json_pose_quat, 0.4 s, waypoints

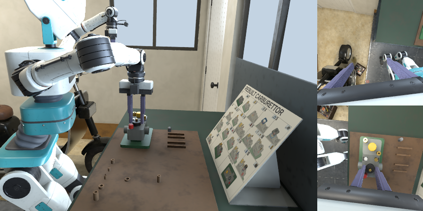R 406 -172 114, 0 0 -100, 95 -33 0, 36. L 336 414 318, 0 0 -100, 0 -100 0, 128. Base. Camera 293 -1062 455, 21 93 -29, 98 -22 2
{"right": {"position": [0.406, -0.172, 0.114], "rotation": [0.000, 0.814, 0.581, 0.001], "gripper": 0.036}, "left": {"position": [0.336, 0.414, 0.318], "rotation": [0.000, 1.000, 0.000, 0.000], "gripper": 0.128}, "base": [0.000, 0.000, 0.000]}

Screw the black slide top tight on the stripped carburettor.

{"right": {"rotation": [0.000, 0.868, 0.496, 0.001], "gripper": 0.000}, "left": {"position": [0.337, 0.413, 0.318]}}
